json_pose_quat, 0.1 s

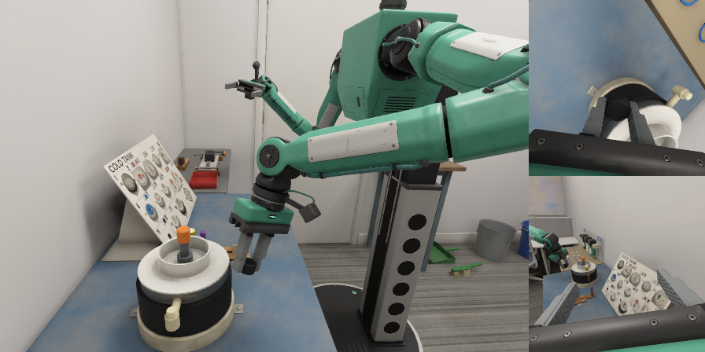R 515 -222 432, 44 89 -8, 88 -42 21, 110. L 468 496 143, 27 18 -94, 78 53 33, 31. Base. Camera 466 941 471, -5 -95 -32, -100 4 4
{"right": {"position": [0.515, -0.222, 0.432], "rotation": [0.295, -0.581, -0.451, -0.610], "gripper": 0.110}, "left": {"position": [0.468, 0.496, 0.143], "rotation": [0.080, 0.464, 0.870, 0.146], "gripper": 0.031}, "base": [0.000, 0.000, 0.000]}

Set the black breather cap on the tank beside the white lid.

{"left": {"position": [0.513, 0.519, 0.167], "rotation": [0.084, 0.419, 0.894, 0.134], "gripper": 0.026}}
